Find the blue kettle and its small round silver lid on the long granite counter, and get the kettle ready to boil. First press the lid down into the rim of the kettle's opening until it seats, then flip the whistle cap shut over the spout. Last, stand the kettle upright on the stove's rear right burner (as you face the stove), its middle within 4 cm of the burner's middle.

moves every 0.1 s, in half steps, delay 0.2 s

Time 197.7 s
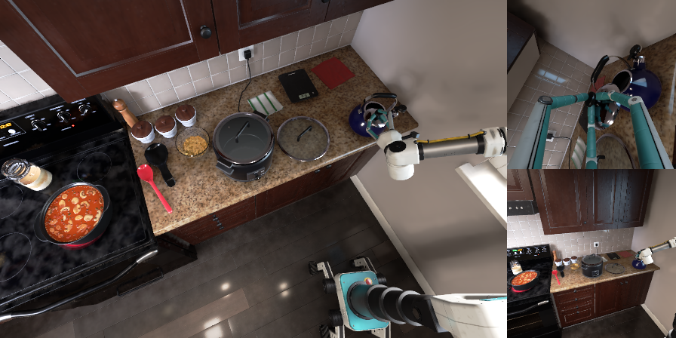C567 R624718404508528596498596472014t500487699i512507699m489506699e686640321

R500528497
R500510497
Ri489488495m510488495
hold
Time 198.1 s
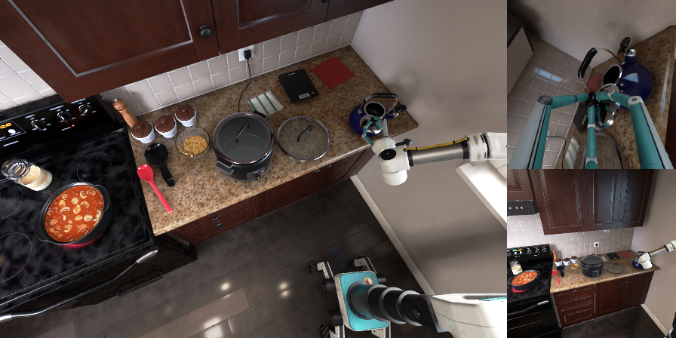C567 R624725404508528596498596472014t500487699i512507699m489506699e684645322

hold
R509504508
R522510521501500498500
R540520536
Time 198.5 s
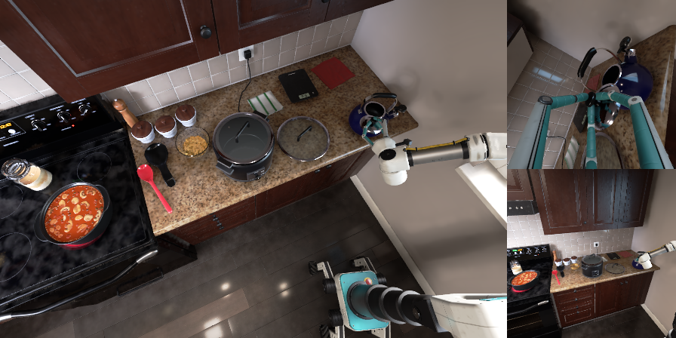C567 R624726404508528596498596472014t500486699i512506699m489506699e685645322

R550526546501502498500
R553528555
R549528556500500497500
R538522555500500497500e518522507
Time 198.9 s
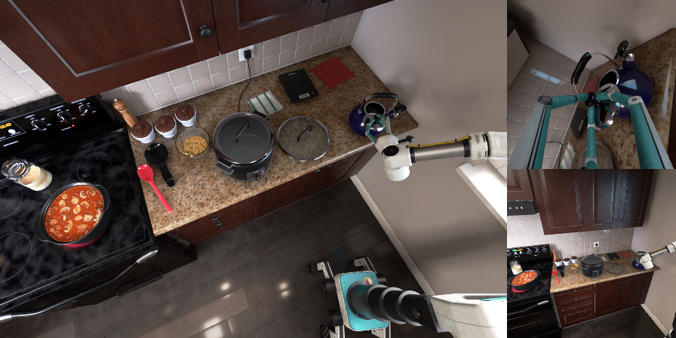C567 R633730412509527596498596473014t500486699i512506699m489506699e690649324

R529514553e509518505
R518508551
R510506550
R506504549
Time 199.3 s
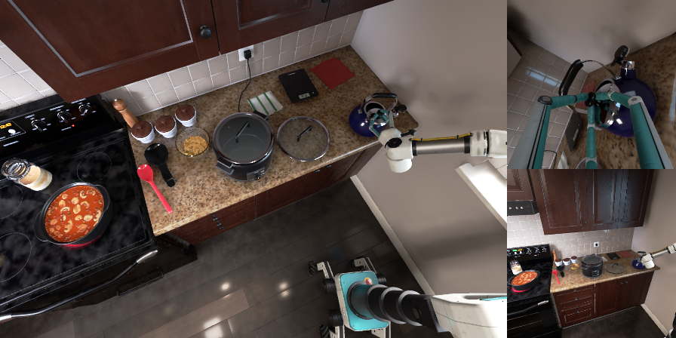C567 R639734422510527596499596472014t500486699i512506699m489506698e692652325

R503502549
R501502545
R499500538
R499498523t500515495i490487495m509489496
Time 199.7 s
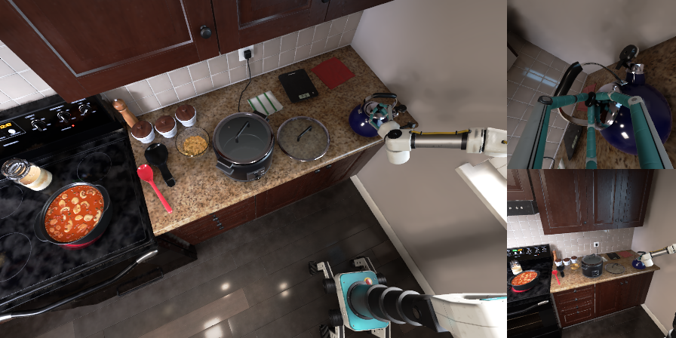C567 R641735432510528596499596472014t500486699i512506699m489506698e692657326

hold
hold
hold
hold
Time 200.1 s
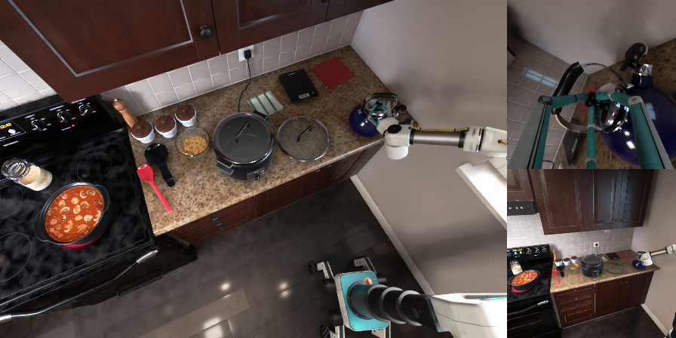C567 R641736435509528596499596472014t500486699i512506699m489506699e691658326

hold
R500496497
hold
hold
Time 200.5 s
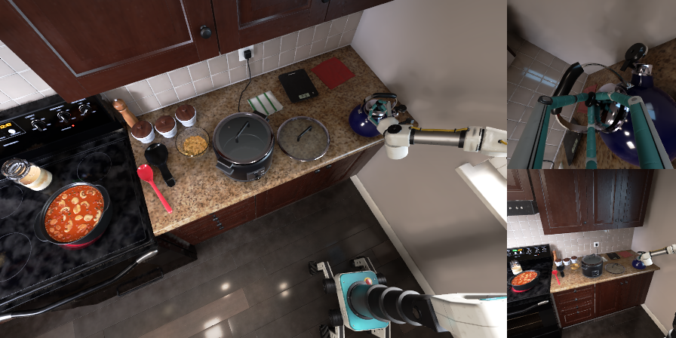C567 R641736435509528596499596472014t500486699i512506699m489506699e692658326

hold
hold
R498500499
R498504499
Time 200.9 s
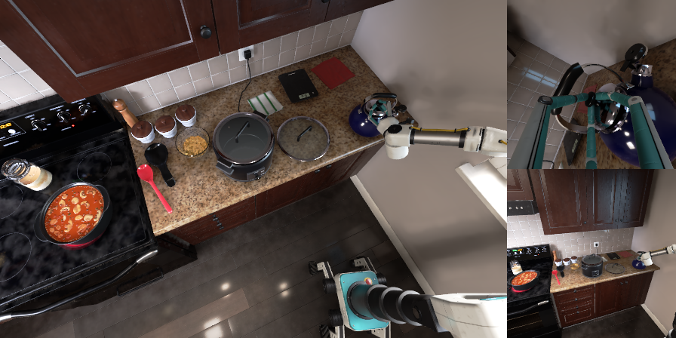C567 R641736435509528596499596472014t500486699i512506699m489506699e692658326

R498508499
R497510497e493508499
R498510496
R498508496
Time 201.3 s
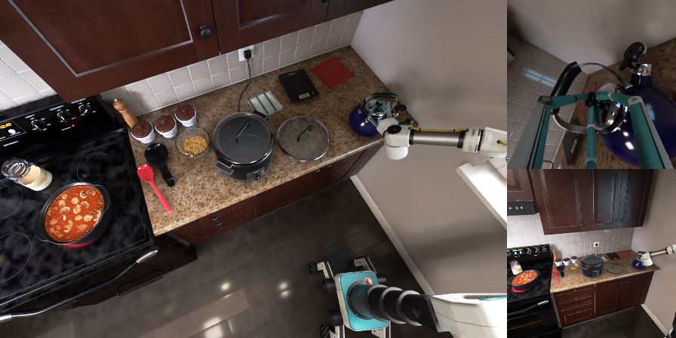C567 R641737435509528596499596472014t500486699i512506699m489506699e691659326

R500508497
R500510497
R498510499
R497512497
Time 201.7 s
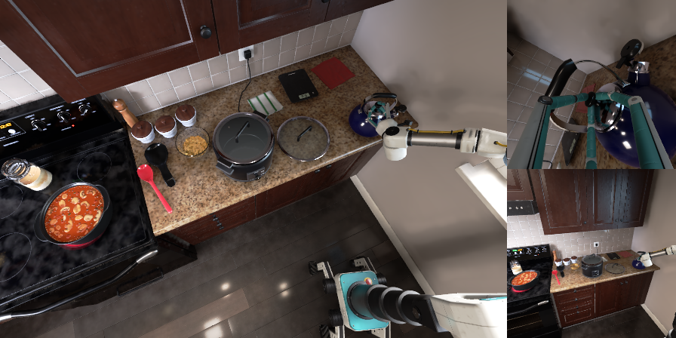C567 R641739435509527596499596473014t500486699i512506699m489506699e690660326

hold
Ri491489495m508491496
hold
hold
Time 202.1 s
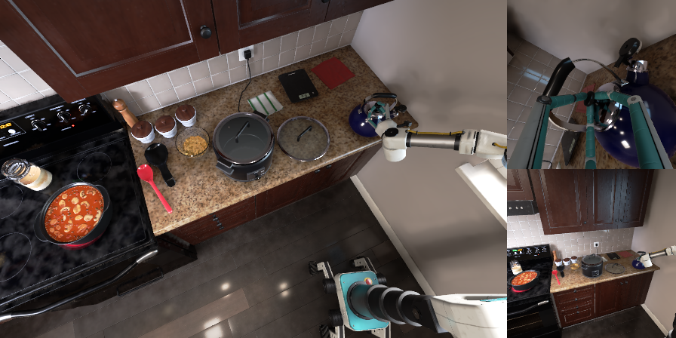C567 R641740435509527596499596473014t500484700i512504698m489504698e690661326

R498498499500500500500
hold
hold
hold
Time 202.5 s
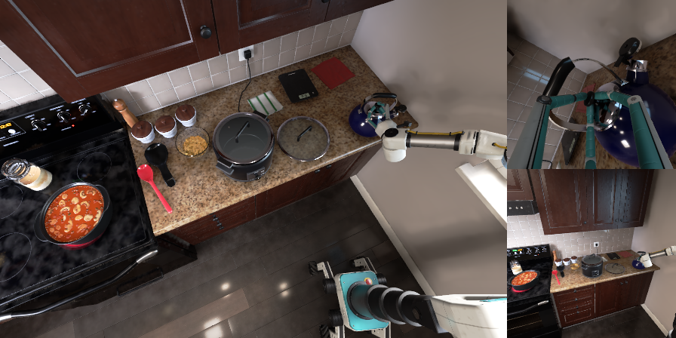C567 R641740435509527596499596473014t500484699i512504698m489504698e690661326

R498498499
hold
hold
hold
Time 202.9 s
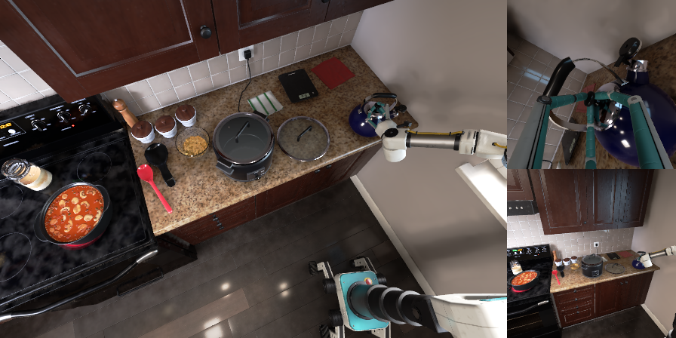C567 R641740435509527596499596473014t500485699i512505698m489504698e690661326

R498498499
hold
hold
hold
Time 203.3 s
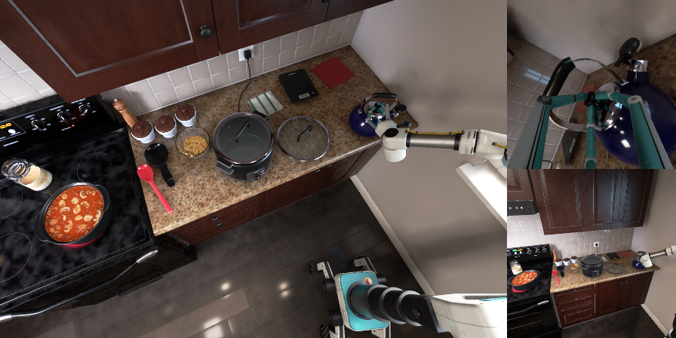C567 R641740435509527596499596473014t500485699i512505698m489504698e690661326

Rt500514495i493492497m506492497
Rt500505498i497497499m502497499
Rt500499500i501500500m499500500
Rt500499500i501500500m499500500
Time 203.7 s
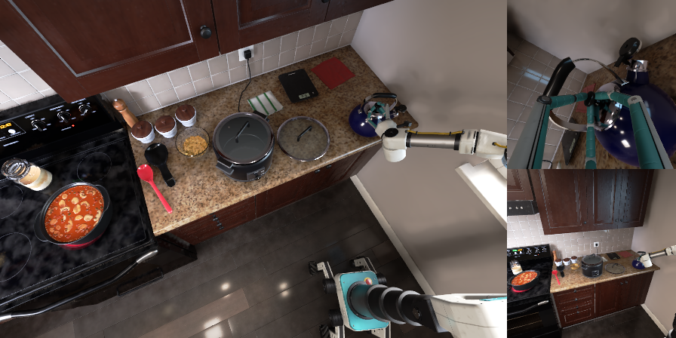C567 R641740435509527596499596473015t500485699i513505699m488505699e690661326

Rt500498500i502501500m498501500
Rt500498500i503501500m497501500
Rt500495500i506503500m494504500
Rt500494500i509506501m490507501
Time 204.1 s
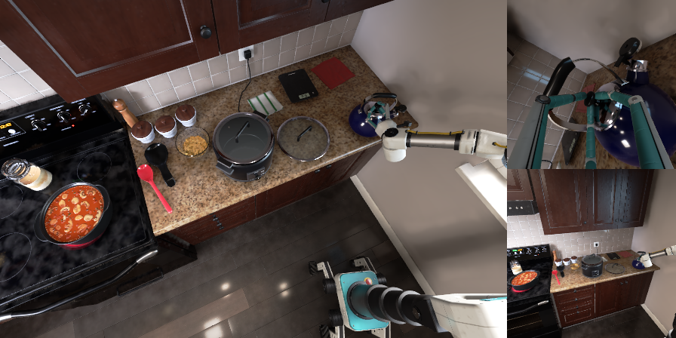C567 R641740435509527596499596473018t500482699i513505698m488505698e690661326

R498498496i511508502m488509502
Ri511509502m487510502
Ri508508502m487510503
R494506482498498499500m488510503
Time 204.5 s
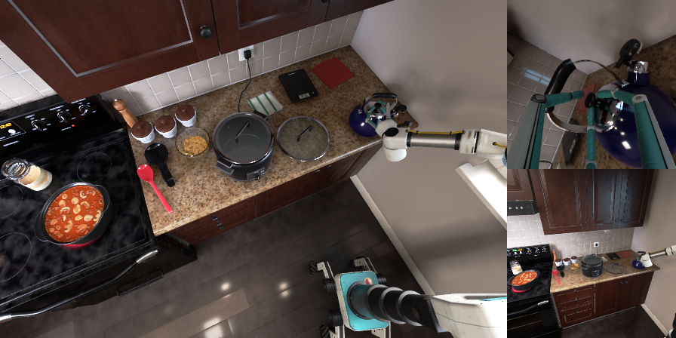C567 R641739435510526596499596474032t500476699i522511699m484508698e690661326

R493508468i502504501m488510503
R494504448i500502500m488511503
R496498432i497502500m493512502
R507492428497504500500i496502500m498510501e514470496
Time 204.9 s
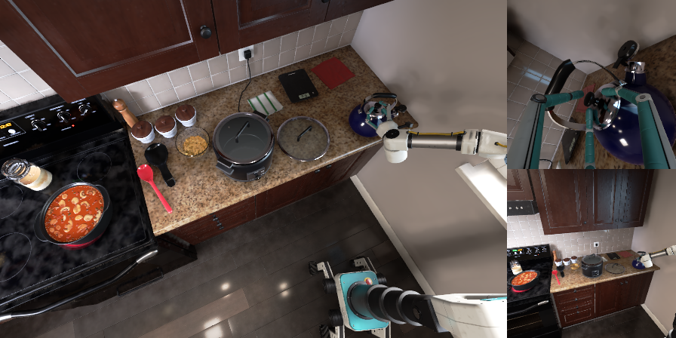C567 R641739431509527596499596473044t500476699i528514700m472510700e691659326

R521484434497508500500t500502500i498499500m502504500
R548480454496518502500t500508500i494495499m509493499
R576478477495526503500t500512500i490492499m511491499
R598478498492534504500t500512500i489493500m512491499
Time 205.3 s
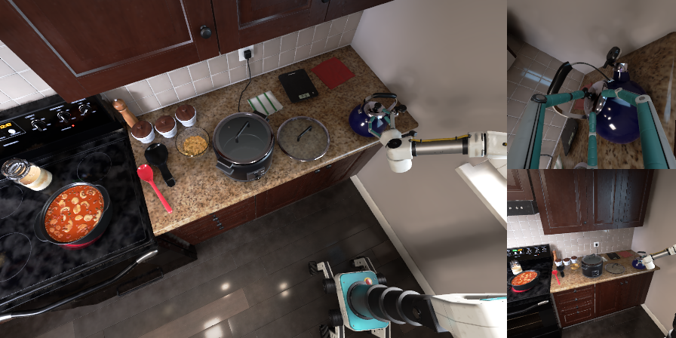C567 R645738419513528595498596472041t500479699i523514700m473518701e695654325

R605478509492534504500t500505500i490494500m511493499e541488498
R593484520493530502500t500503500i496497500m511493500e531492497
R575490528496524502500i495497500m504497500
R552500541497516500500m504498500
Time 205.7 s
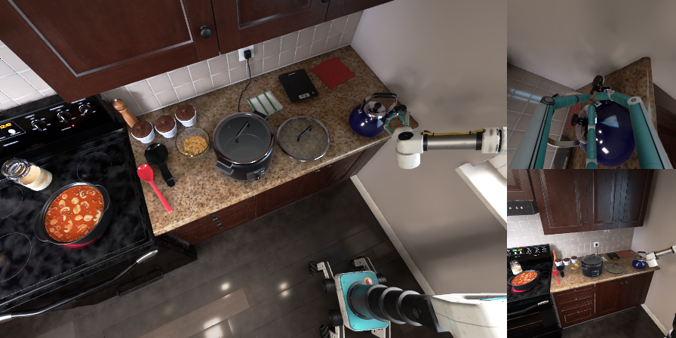C567 R664735420530533589489594469011t500490699i511506700m489507700e702651325

R534506546t500504499i494497498m505497498
R521510546t500501500i499500500m502499500
R514508540500500500500t500499500
R506504524
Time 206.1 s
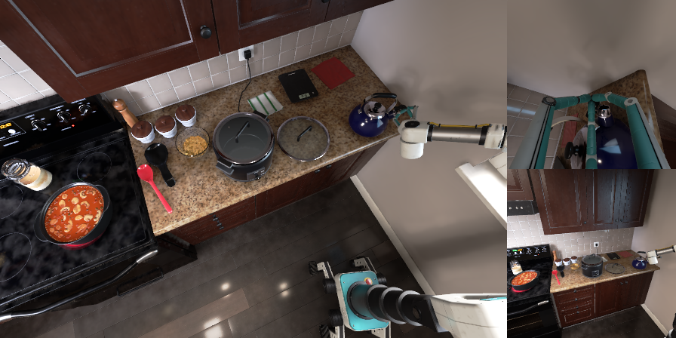C567 R672736428537535586487594468002t500493699i506504699m494504699e704654325

R502500510
hold
hold
hold
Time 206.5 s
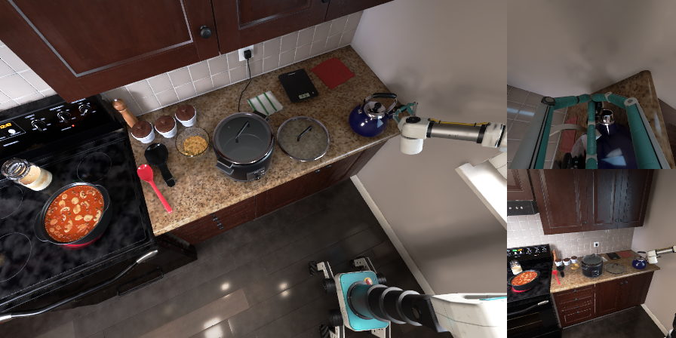C567 R674737431537535586487594468005t500491699i507504700m493504700e704656326

hold
hold
hold
R495498496
